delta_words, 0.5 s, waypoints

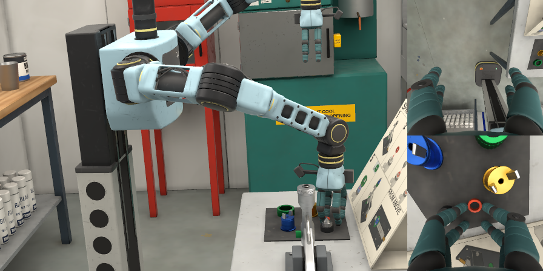R 267 674 1547, 0 100 0, 38 0 93, 23, tips 19 -20 131, 19 19 131, -19 19 131, -19 -19 131. L 299 349 2010, 0 100 0, -17 0 -98, 112, tips 19 66 131, 19 -66 131, -19 -66 131, -19 66 131. Base. Camera 693, -2 28 96, 100 7 0

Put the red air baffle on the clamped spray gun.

R down 2 away 1 tipaway 0 close 2t500501500i500500499m500491500r500509500 L right 1
